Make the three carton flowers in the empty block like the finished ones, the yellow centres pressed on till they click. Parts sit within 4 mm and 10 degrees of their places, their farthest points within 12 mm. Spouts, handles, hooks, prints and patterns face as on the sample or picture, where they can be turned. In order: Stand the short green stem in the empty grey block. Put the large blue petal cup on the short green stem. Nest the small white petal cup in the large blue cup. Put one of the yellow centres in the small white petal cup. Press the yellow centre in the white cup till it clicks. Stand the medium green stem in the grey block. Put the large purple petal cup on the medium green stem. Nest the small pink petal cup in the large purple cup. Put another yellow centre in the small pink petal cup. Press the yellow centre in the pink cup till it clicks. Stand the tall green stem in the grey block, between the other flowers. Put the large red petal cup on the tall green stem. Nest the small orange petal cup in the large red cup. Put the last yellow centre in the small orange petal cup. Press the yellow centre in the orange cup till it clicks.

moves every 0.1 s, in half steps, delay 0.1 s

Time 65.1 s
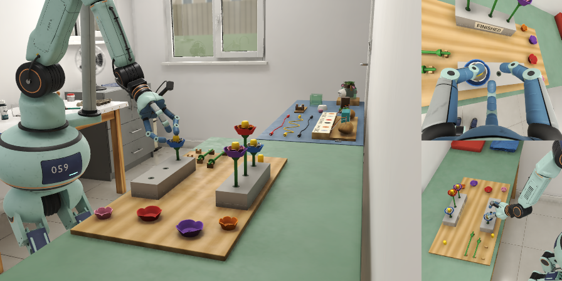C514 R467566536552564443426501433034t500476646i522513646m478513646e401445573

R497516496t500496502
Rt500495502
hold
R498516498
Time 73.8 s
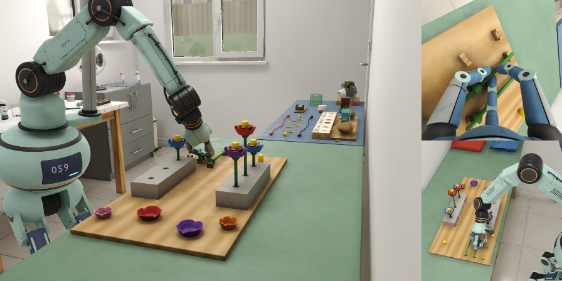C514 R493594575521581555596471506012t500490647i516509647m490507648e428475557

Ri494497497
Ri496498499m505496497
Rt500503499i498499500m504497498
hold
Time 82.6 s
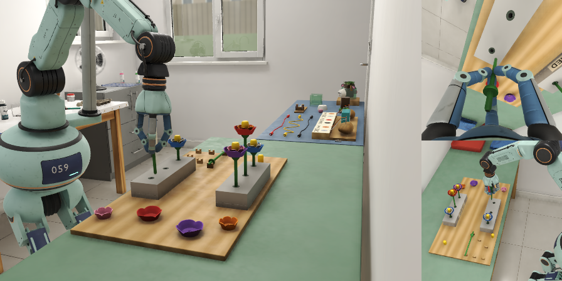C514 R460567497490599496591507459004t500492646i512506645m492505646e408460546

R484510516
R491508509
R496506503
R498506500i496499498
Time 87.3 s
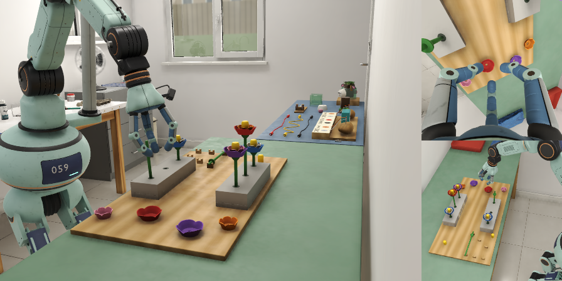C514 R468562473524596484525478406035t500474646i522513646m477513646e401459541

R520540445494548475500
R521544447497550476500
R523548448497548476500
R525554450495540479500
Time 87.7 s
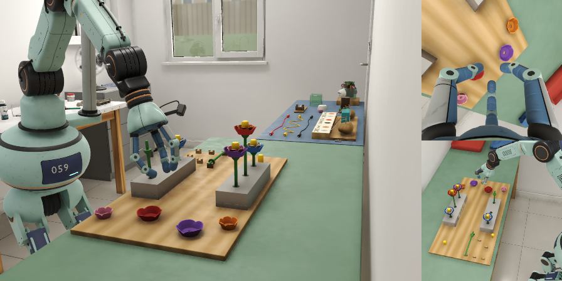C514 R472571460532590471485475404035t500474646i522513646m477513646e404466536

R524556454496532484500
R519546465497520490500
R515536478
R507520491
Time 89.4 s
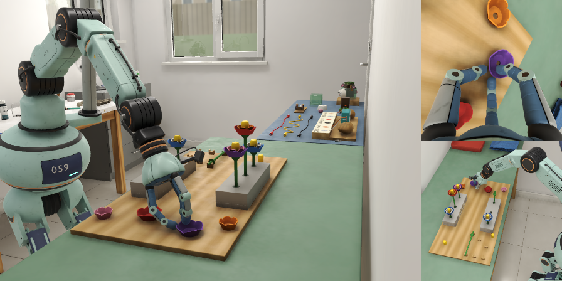C514 R481595447534586462464475410018t500482646i514508646m486508646e413489525

Rt500504498i494496497m506497497
Rt500507498i492495496m508496496
R500502500t500498502i504503502m495503502
Ri507505504m492504504
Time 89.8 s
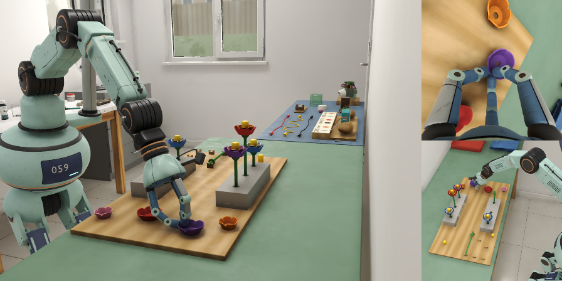C514 R481595447534586462464475410003t500488644i508504643m493504643e414490524

R500500500t500494503i508506504m491506504
Ri504502502m496503502
Rt500495502i501500500
Rt500502502i495497500m503498501
Rt500503501
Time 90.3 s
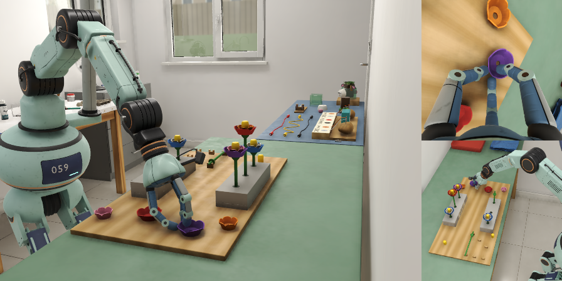C514 R481595447534586462464475410016t500485646i515509647m486508646e414490524

Rt500504501m504497500
Rt500506500i495497500m505497500
Rt500505500i495497500m505497500
Rt500505500i495497500m505497500
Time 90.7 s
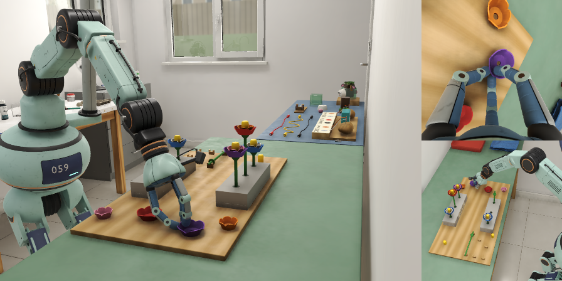C514 R481595447534586462464475410006t500490647i510506647m490506647e414490524

Rt500501499i499499499m505497499
Rt500504498i495497497m504497497
Ri494497496
Rm503498497
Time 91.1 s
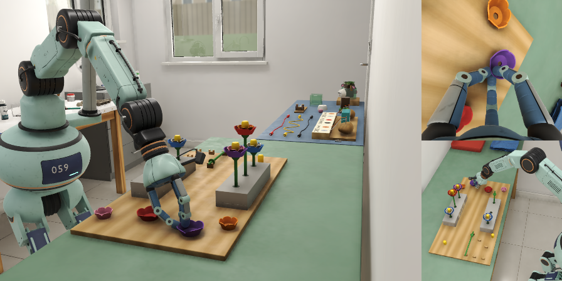C514 R481595447534586462464475410001t500492647i509505647m493504647e414490524

hold
Ri495497497m504498498
hold
hold
R500492500
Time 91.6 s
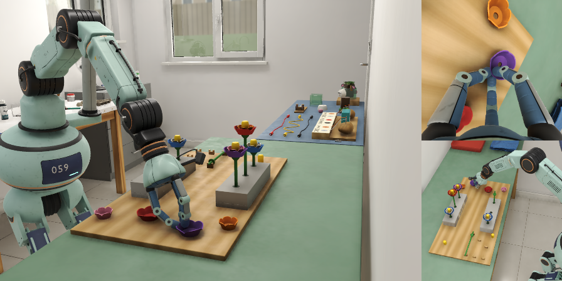C514 R481595447534586462464475410001t500493647i508505647m493504647e414490524

R500480500
R500472500
R498470502
R490462514500496500500
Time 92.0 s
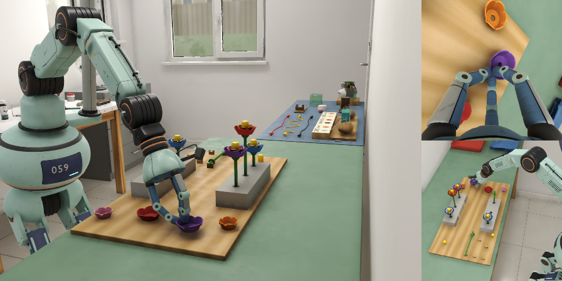C514 R481592447534586462464475410001t500493647i508505647m493504647e413488525

R483452525500490500500i496496498
R478444531502482500500
R475444534502476502500
R471442537502472502500
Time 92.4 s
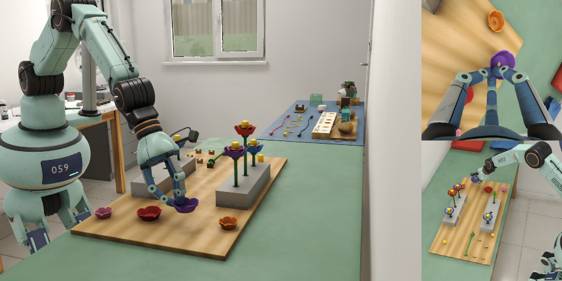C514 R478582451537586465471475408001t500493647i508505647m493504647e409478529

R468442541502468502500
R463442550502466502500
R458444557502464502500
R453454567504460501500
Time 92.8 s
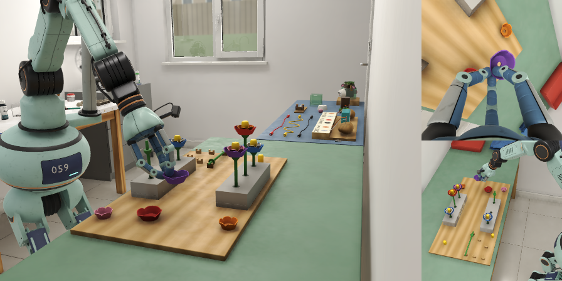C514 R471569461543587475493476403001t500493647i508505647m493504647e401465534

R450464576504458501500
R449470578502458502500
R449470578502460502500
R454472571504468501500
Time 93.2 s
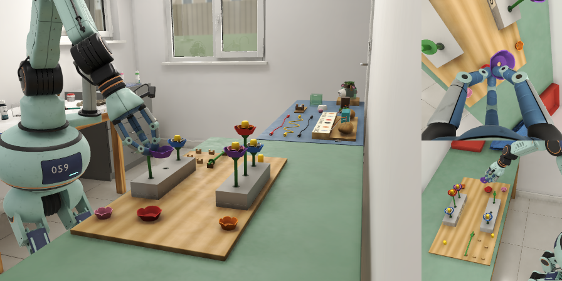C514 R461560477548587490522477405001t500493647i508505647m493504647e392453542

R464476562504478501500
R475482548502488502500
R481488533
R490494518
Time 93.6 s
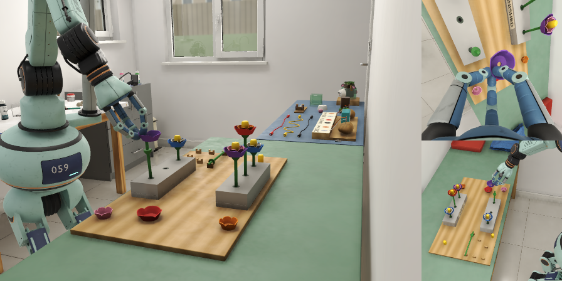C514 R453555490549587499538478410001t500493647i508505647m493504647e386446550

hold
R500502500502498502500
hold
hold
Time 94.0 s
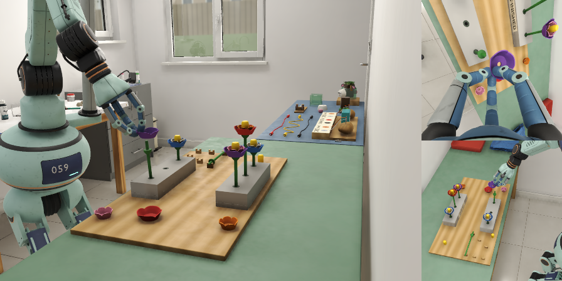C514 R452554493548588500539479410001t500493647i508505647m493504647e385445552

hold
R494504515498500498500
R490508532495502497500
R491510536495502497500
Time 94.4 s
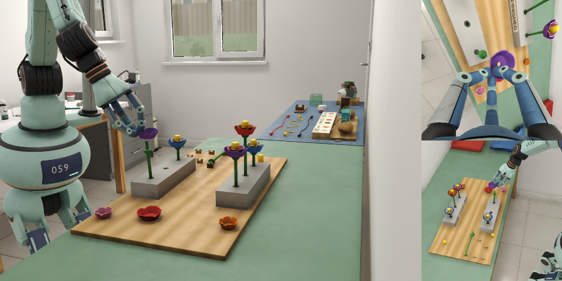C514 R451554494548588500539478410001t500493647i508505647m493504647e385445552

R492510527
R494510515
R499506506t500504498i495496497m503499499
R500504502
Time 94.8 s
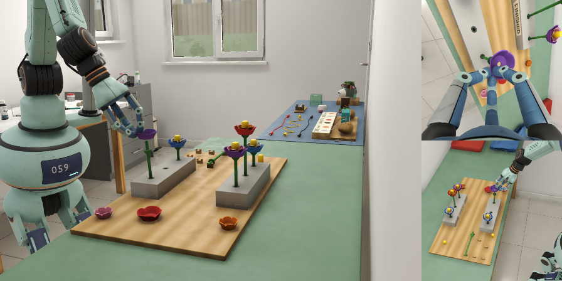C514 R449556500550587498538476411001t500493647i508505647m493504647e383443556

R500504502
R500506500500500498500
R500508500
R500512500500500500500
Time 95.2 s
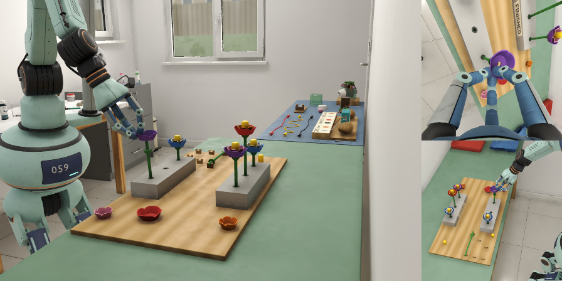C514 R450557500550586498538476411001t500493647i508505647m493505647e383443555

R500514502
R502514502
R502514502
R502516502
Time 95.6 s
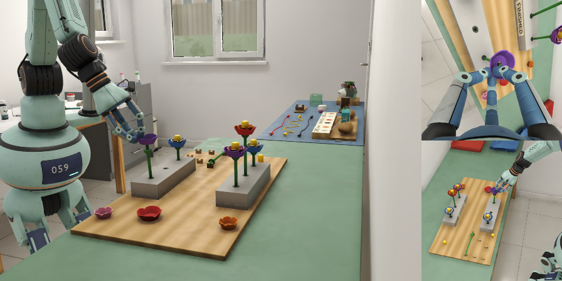C514 R450560500550586498538476411001t500493647i508505647m493505647e384444554

R504516501
R504514501
R502512500
R500508500
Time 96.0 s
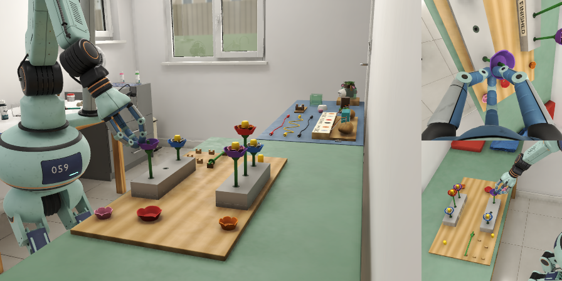C514 R450563501550587498538476411001t500493647i508505647m493505647e386445552

hold
hold
hold
hold
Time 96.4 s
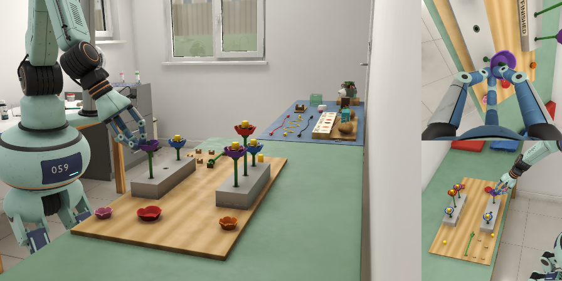C514 R450564501550586498538476411001t500493647i508505647m493505647e386446552

Rt500502499i498498499m501499499
R498500500t500499500i499500500m501500500
Rt500498500i502501500m498501500
Rt500496500i504502500m496502500
Rt500494500i505503500m494503500
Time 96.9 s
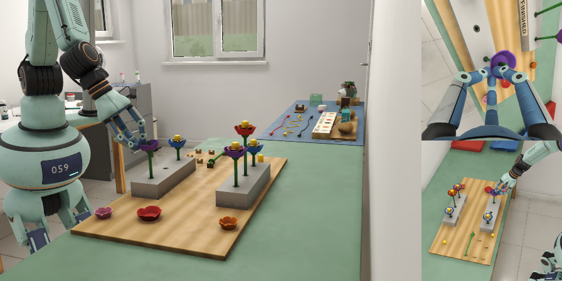C514 R450564501550586498538476411003t500491647i509505648m492505647e386445552

Ri504502500m496502500
Ri501501500
hold
hold
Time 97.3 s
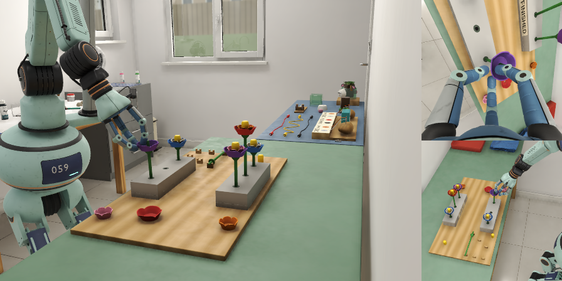C514 R450564501550586498538476411013t500486647i513508647m487507647e386445552

hold
hold
hold
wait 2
R493478497t500498500i502501500m498501500
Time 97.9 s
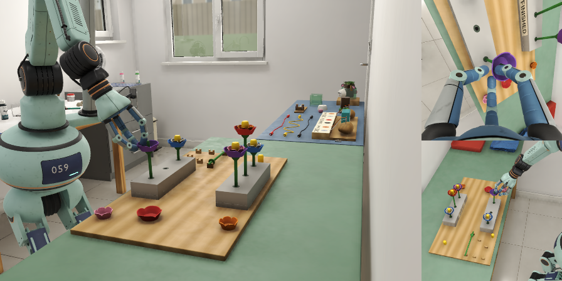C514 R450564501550587498538476411013t500485647i513508647m487507647e386445552

R489456494
R489464494
R491484493500502500500
R488498488500504502500
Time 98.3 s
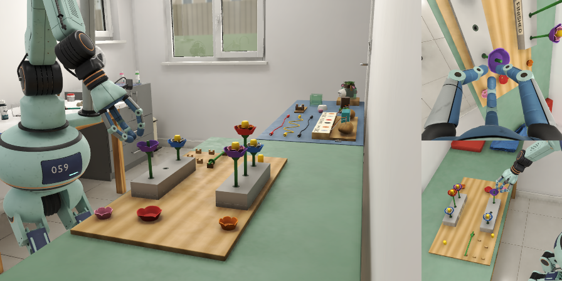C514 R448558500550586497537475411017t500484647i514508647m486508647e383443555

R481508479500506502500
R463526457500516502500
R446544437501528504500
R439552428501532506500
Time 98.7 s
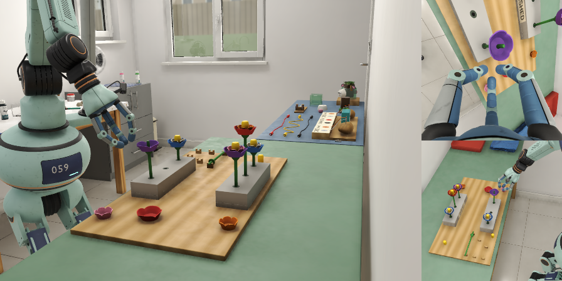C514 R442561492549587493529476407017t500484647i515509647m486508647e383444552

R437552426501534506500
R439550428501534506500
R444550431501532506500
R464546449501522504500
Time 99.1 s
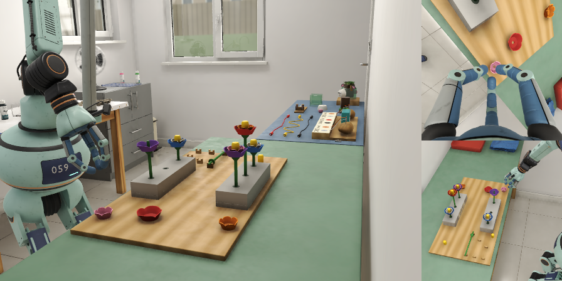C514 R428573476542589483506479403017t500484647i515509647m485508647e383450542

R485540468498512502500
R497534482498506502500
R503524492
R503512495
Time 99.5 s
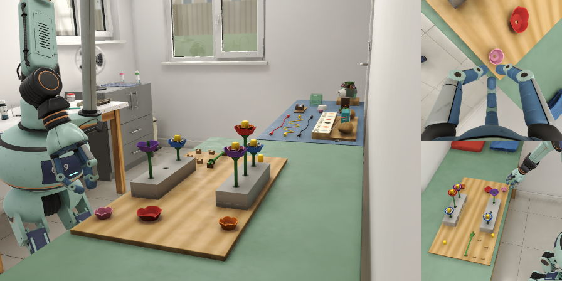C514 R425581470539590480498479402017t500483647i515509647m485508647e384455534

hold
R500500500500502500500
hold
hold
